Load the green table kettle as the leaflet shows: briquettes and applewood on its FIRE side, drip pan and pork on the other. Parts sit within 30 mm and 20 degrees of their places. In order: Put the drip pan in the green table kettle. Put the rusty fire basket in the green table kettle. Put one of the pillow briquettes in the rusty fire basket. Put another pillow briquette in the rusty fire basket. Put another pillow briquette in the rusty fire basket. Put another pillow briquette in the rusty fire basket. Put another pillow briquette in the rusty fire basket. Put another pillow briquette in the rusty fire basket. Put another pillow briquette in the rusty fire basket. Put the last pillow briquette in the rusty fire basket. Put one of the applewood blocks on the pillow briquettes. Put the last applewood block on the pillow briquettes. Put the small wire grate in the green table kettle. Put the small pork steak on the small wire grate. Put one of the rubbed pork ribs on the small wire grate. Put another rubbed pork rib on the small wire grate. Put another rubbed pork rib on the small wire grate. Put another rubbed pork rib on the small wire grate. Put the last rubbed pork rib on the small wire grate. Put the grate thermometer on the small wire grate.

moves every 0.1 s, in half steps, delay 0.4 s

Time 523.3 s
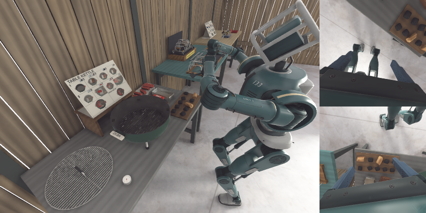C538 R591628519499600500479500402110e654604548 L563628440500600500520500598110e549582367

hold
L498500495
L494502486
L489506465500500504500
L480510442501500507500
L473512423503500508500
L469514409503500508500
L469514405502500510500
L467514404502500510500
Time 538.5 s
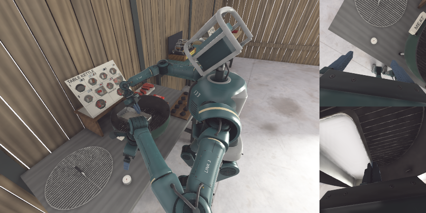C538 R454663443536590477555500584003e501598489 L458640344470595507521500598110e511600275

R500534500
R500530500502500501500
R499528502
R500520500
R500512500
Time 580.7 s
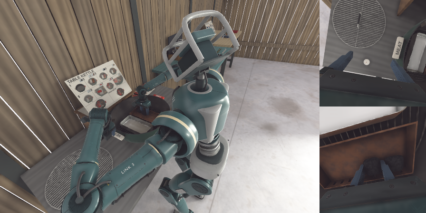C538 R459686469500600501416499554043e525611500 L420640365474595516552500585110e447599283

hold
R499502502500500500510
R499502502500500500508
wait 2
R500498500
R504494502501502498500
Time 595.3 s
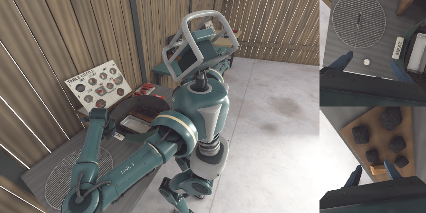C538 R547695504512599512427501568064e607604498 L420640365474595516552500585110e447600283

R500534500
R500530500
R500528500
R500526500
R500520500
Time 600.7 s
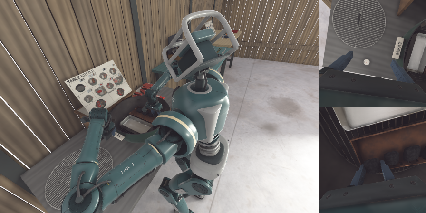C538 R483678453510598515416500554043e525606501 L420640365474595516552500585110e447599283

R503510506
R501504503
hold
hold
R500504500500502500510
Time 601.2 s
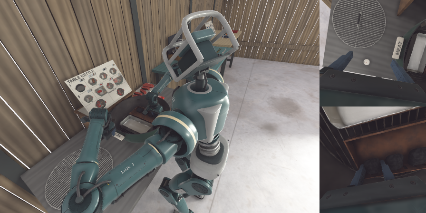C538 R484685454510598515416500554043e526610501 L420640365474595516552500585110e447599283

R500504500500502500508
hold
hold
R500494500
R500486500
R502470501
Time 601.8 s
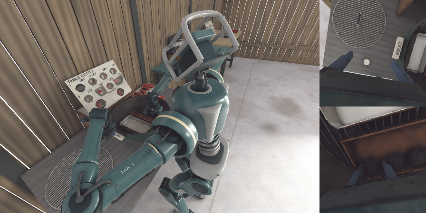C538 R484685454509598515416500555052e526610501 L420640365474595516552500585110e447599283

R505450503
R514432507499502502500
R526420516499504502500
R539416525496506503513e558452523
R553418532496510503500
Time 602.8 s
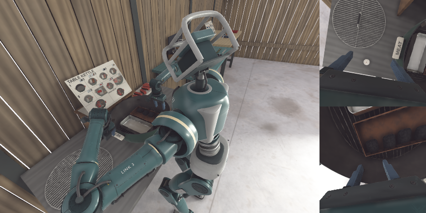C538 R492662459508599512419499559061e539598507 L420640365474595516552500585110e447599283

R570566543495512504500
R566578541496512503500
R565584541496512503500
R563586540496512503500
R561584539496510503500
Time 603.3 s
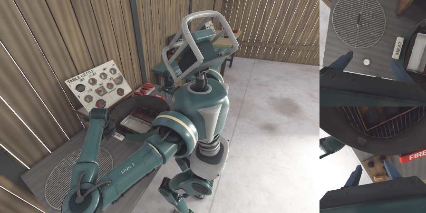C538 R511658471504600507426498567064e573600510 L420640365474595516552500585110e447599283

R554580535496510503500
R546572529496508503500
R535556520496506503500
R519536512
R506518505
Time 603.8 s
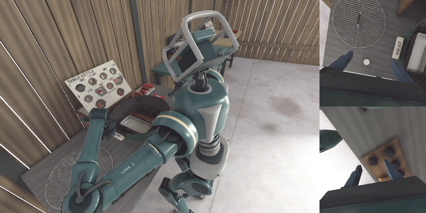C538 R530682483502600502434500575064e598606503 L420640365474595516552500585110e447599283

hold
R500502500
hold
hold
R500506500
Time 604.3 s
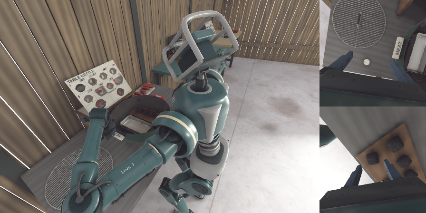C538 R537695488500600499438501578064e603605500 L420640365474595516552500585110e447599283

R498514499
R499524497
R499530497502498501500
R500530500
R500526500
R500522500
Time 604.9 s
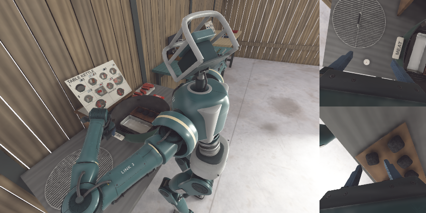C538 R537697488500600500438500578064e602606501 L420640365474595516552500585110e447599283

R499520502
R500522500
R500520500
R500516500
R500510500500500500460
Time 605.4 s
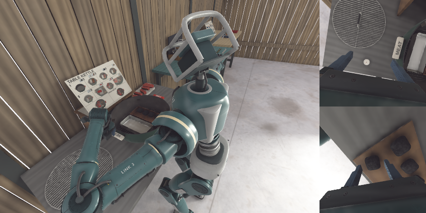C538 R537704488500600500437500578064e598608503 L420640365474595516552500585110e447599283

R500506500500500500460
R500504500500500500460
R500502500500500500460
R500502500500500500460
R500500500500500500490
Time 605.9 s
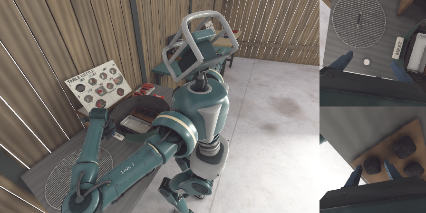C538 R537709488500600500437500578064e596609504 L420640365474595516552500585110e447599283

R500500500500500500490
R500500500500500500490
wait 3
R500492500
R500482500
R496462498
R490442497
R478424495500498500500
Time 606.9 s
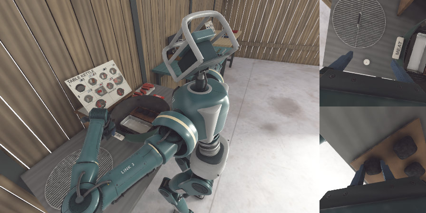C538 R537709487500600500437500578043e595609504 L420640365474595516552500585110e447599283

R463416492500496500500
R450412487501494498500
R439410486501494498500e462494521
R436410484498494499500e449488525
R436410484498494499500e441484526
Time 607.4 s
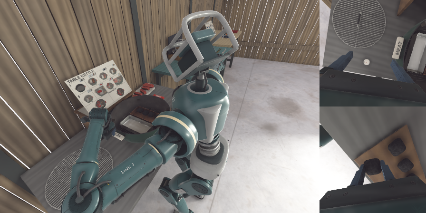C538 R536699487500600500437499578043e600607502 L420640365474595516552500585110e447599283

R436412484500494500500e436482523
R433412485500494500500e431476520 Le502498501
R429420485500492500500 Le498508499
R421434483500492500500
R412458479500492500500
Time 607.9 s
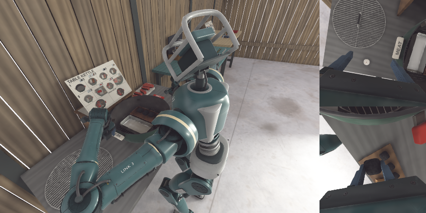C538 R520673483500600500433500574043e590604506 L420640365474595516552500585110e447599283

R404480477500492500500
R397502478500490500500
R397520478499490502500
R397532478499490502500
R398538478501490503500
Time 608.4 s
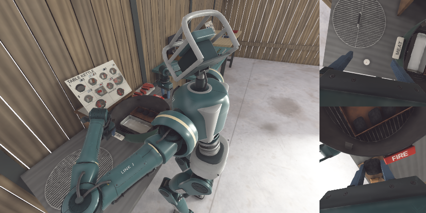C538 R502655480500600501428500570043e568597511 L420640365474595516552500585110e447600283

R397540478501490503500
R398542478502490501500e406514460
R400542479502492501500
R404542481501492503500
R418540484501492503500
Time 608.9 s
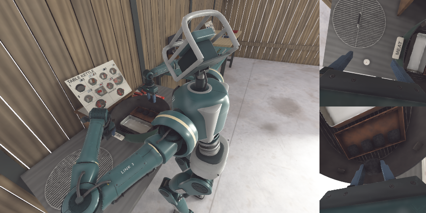C538 R475658473501600500422501563043e539598507 L420640365474595516552500585110e447600283

R437540487501494503500
R463532494499496502500
R482522500
hold
R499504502
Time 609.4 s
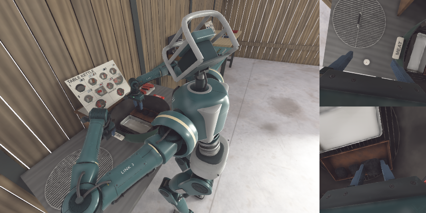C538 R447670466501600500417501556043e516603495 L420640365474595516552500585110e447600283

hold
hold
R499506502
R497514501502500501500
R497522501
R498526499
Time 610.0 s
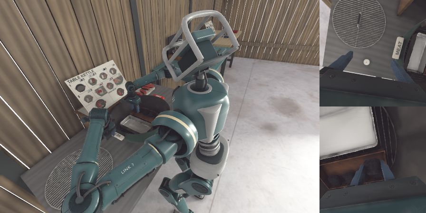C538 R441675465500600500416500555043e511606491 L420640365474595516552500585110e447600283

R500528500
R500528500
R499524502
R500522500
R500518500
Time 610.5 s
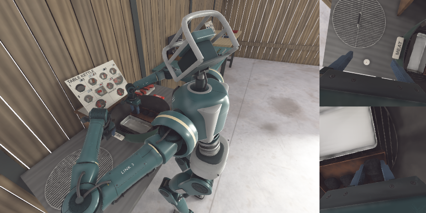C538 R441679466500600501416499555043e511608490 L420640365474595516552500585110e447600283

R500514500
hold
hold
hold
R500500500
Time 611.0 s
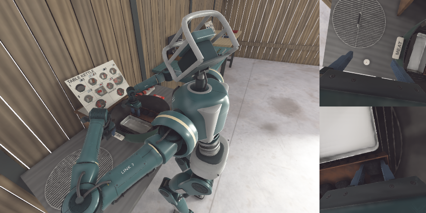C538 R441685466500600501416500554043e510612489 L420640365474595516552500585110e447600283

hold
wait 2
R500502500500500500510
R500502500500500500508
hold
hold
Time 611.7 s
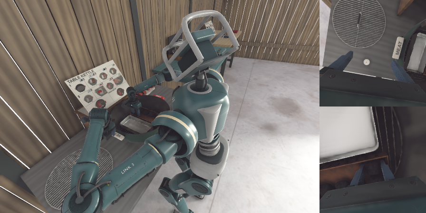C538 R441685466500600501416499554043e510612489 L420640365474595516552500585110e447600283

R500496500
R500492500
R500482500
R504462502
R513446509500498500500
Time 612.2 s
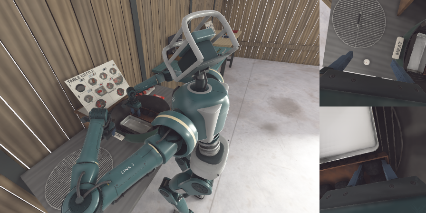C538 R441686466500600501416499555051e510612489 L420640365474595516552500585110e447600283

R530440520500496500500
R549442532498494499510
R564446545498492499500
R577452552499490497500
R582454554501490498500
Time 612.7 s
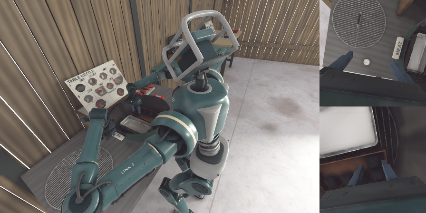C538 R443676467499600501416499554051e512608491 L420640365474595516552500585110e447600283

R581456556500490500500
R583458557498490499500
R583464557499488497500
R585472558499488497500
R587484559500490500500
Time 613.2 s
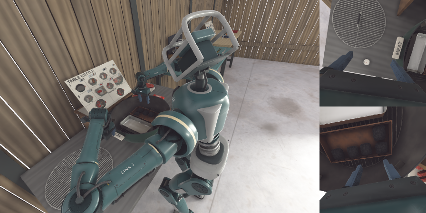C538 R459664478500600501412499548061e530601504 L420640365474595516552500585110e447600283

R588500560500490500500e595502509
R585516558499488497500e593506504
R581532556499490497500e587514498
R578546554500490500500e581516493
R575556551500490500500
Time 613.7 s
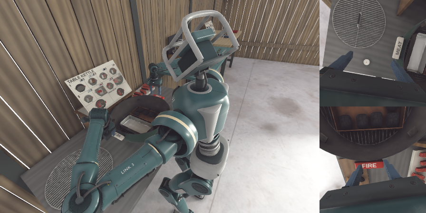C538 R484655495499600500407499538061e556598511 L420640365474595516552500585110e447600283

R573560550500492500500
R573564550501492498500
R573564550501490498500
R573562550500490500500
R573562550500492500500
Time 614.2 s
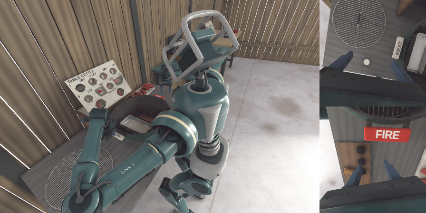C538 R505666510500600500404500528061e579602510 L420640365474595516552500585110e447600283

R572562551500492500500
R566562546500492500500
R557556539500494500500
R542546529500494500500
R523532517
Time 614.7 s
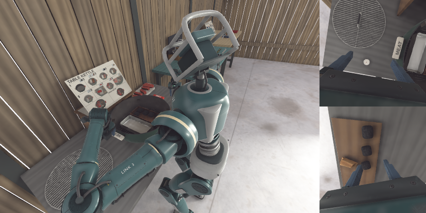C538 R523681522500600500402500521061e593605505 L420640365474595516552500585110e447600283

R510518507
hold
R500502500
hold
hold
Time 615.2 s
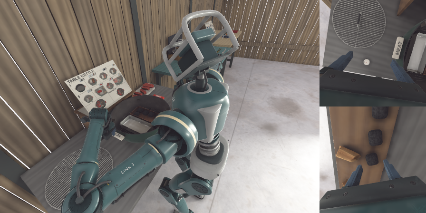C538 R536695531500600500401500515061e597606503 L420640365474595516552500585110e447600283

R500508500
R500518500
R500528500
R499534502502500501500
R500534500
R502530501
R500528500
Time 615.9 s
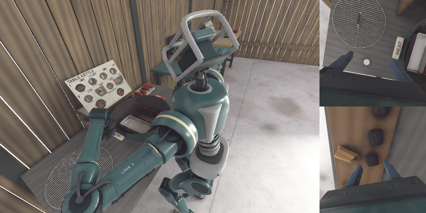C538 R536697531500600500401500515061e596606504 L420640365474595516552500585110e447600283

R500528500
R499522502
R500514500500500500460
R503506499500500500460
R504502500500500500460
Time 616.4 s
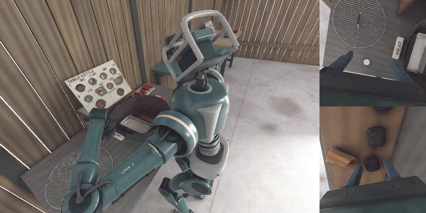C538 R536706531500600500401500515061e593608505 L420640365474595516552500585110e447600283

R503500499500500500460
R502500501500500500460
R500500500500500500490
R500500500500500500490
R500500500500500500490
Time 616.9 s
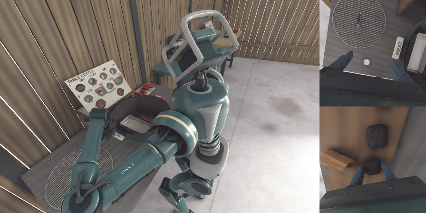C538 R537710531500600500401500515044e591609506 L420640365474595516552500585110e447600283

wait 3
R500492500
R500480500
R497462496
R490446493500502500500
R480432483
R466424471500504500500
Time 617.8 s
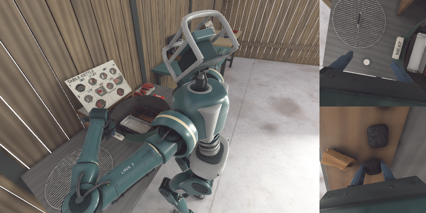C538 R537709531500600500401500515043e592609505 L420640365474595516552500585110e447600283

R454424458500508500500
R446426452498508499500
R442426447498508499500
R440426446498508499500
R440426446500508500500e463488515 Le502500501
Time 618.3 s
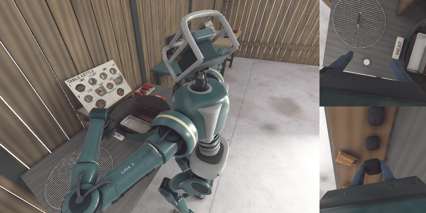C538 R532692527500600501402500518043e597606504 L420640365474595516552500585110e447600283

R439426448500508500500e457486518
R439426448500510500500e450486517
R440430446498510499500e445484514
R438436445498508499500e436478514
R434444441500508500500
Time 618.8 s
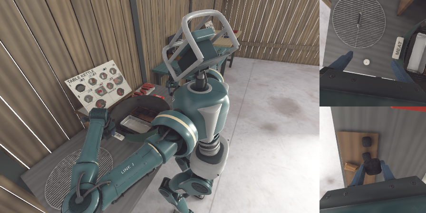C538 R516672513500600501403500526043e591604506 L420640365474595516552500585110e447600283

R429460438500510500500
R424478433500512500500
R421496431500512500500
R420508429500512500500
R421522431500512500500
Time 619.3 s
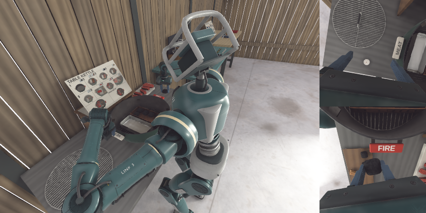C538 R499655497500600500406500534043e576599510 L420640365474595516552500585110e446600283

R424532433499510502500e404504481
R426540434499510502500e409506475
R427546437501510503500 Le501500498
R427550437502512501500
R430548439499510502500
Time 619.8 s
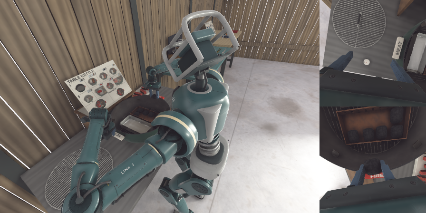C538 R478656479501600500410501544043e549598510 L420640365474595516552500585110e446600283

R441550449499508502500
R454544462501506503500
R474532477
R489520490500502500500
R496510498
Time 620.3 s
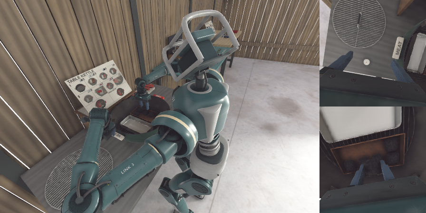C538 R459669462501600500415501553043e525601501 L420640365474595516552500585110e446600283

hold
hold
hold
R499506502
R499514502
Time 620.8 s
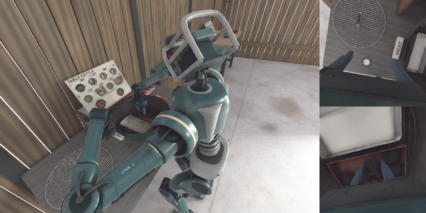C538 R454675457500600500416500555043e517605496 L420640365474595516552500585110e447600283

R500524500
R500530500499500502500
R499530502
R496528503
R493524505
R486520509
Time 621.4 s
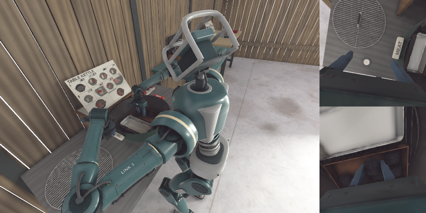C538 R454679458500600500416500555043e517607496 L420640365474595516552500585110e447600283

R486514509
R493508505
R496506503
hold
hold
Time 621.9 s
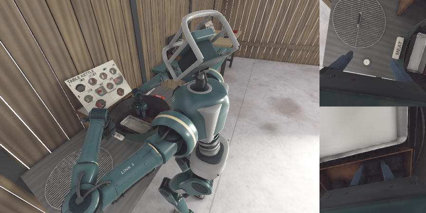C538 R452685459500600500416500555043e516611495 L420640365474595516552500585110e447600283

R500500500
hold
hold
hold
R500502500500500500510
R500502500500500500508
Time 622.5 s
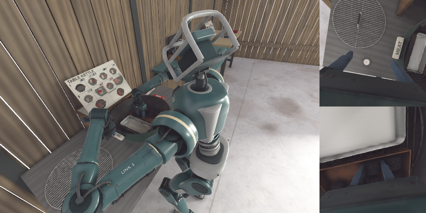C538 R451685459500600500416500555043e516611494 L420640365474595516552500585110e447600283

hold
hold
R500498500
R499494502
R499488502
R501472503
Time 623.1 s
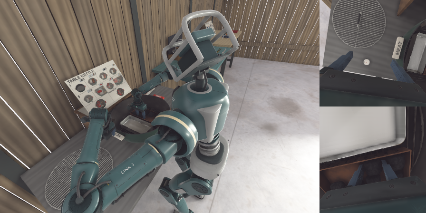C538 R451686459500600500416500555051e516611494 L420640365474595516552500585110e447600283

R504454505
R518442514500498500500
R536440526501494498513
R555444538500492500500
R565450548500492500500
